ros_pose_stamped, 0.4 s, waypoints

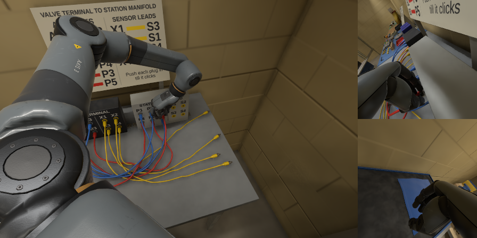R 347 -452 316, -1 1 -100, 3 -100 -1, 23, tips 17 27 123, 25 66 124, 6 66 125, -13 40 67. L 494 398 113, 4 5 -100, 79 -61 0, 10, tips 16 -33 124, 25 -59 125, 6 -60 124, -14 -43 56. Base. Head 35 48. Camera 114 45 650, 55 38 -74, 57 -82 0
right_pose: {position: {x: 0.3475, y: -0.4518, z: 0.3164}, orientation: {x: -1.000, y: -0.013, z: 0.004, w: 0.003}}
right_gripper: {position: 0.0225}
right_thumb: {thumb_x: 0.0168, thumb_y: 0.0269, thumb_z: 0.1233}
right_index: {index_x: 0.0252, index_y: 0.0658, index_z: 0.1244}
right_middle: {middle_x: 0.0056, middle_y: 0.0661, middle_z: 0.1246}
right_ring: {ring_x: -0.0131, ring_y: 0.0403, ring_z: 0.0665}
left_pose: {position: {x: 0.4937, y: 0.3983, z: 0.1130}, orientation: {x: -0.896, y: -0.443, z: -0.027, w: 0.014}}
left_gripper: {position: 0.0098}
left_thumb: {thumb_x: 0.0161, thumb_y: -0.0333, thumb_z: 0.1241}
left_index: {index_x: 0.0246, index_y: -0.0592, index_z: 0.1247}
left_middle: {middle_x: 0.0056, middle_y: -0.0599, middle_z: 0.1244}
left_ring: {ring_x: -0.0136, ring_y: -0.0430, ring_z: 0.0563}
base: {forward: 0.0000, left: 0.0000, turn_left: 0.000}
head: {pan: 0.612, tilt: 0.839}

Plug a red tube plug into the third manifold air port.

right_pose: {position: {x: 0.3479, y: -0.4516, z: 0.3161}, orientation: {x: -1.000, y: -0.013, z: 0.004, w: 0.003}}
right_gripper: {position: 0.0224}
right_thumb: {thumb_x: 0.0165, thumb_y: 0.0270, thumb_z: 0.1235}
right_index: {index_x: 0.0253, index_y: 0.0657, index_z: 0.1244}
right_middle: {middle_x: 0.0056, middle_y: 0.0667, middle_z: 0.1243}
right_ring: {ring_x: -0.0135, ring_y: 0.0402, ring_z: 0.0666}
left_pose: {position: {x: 0.4887, y: 0.3895, z: 0.1090}, orientation: {x: -0.894, y: -0.446, z: -0.048, w: 0.017}}
left_gripper: {position: 0.0174}
left_thumb: {thumb_x: 0.0167, thumb_y: -0.0290, thumb_z: 0.1240}
left_index: {index_x: 0.0247, index_y: -0.0637, index_z: 0.1247}
left_middle: {middle_x: 0.0056, middle_y: -0.0655, middle_z: 0.1244}
left_ring: {ring_x: -0.0135, ring_y: -0.0425, ring_z: 0.0582}
head: {pan: 0.610, tilt: 0.839}
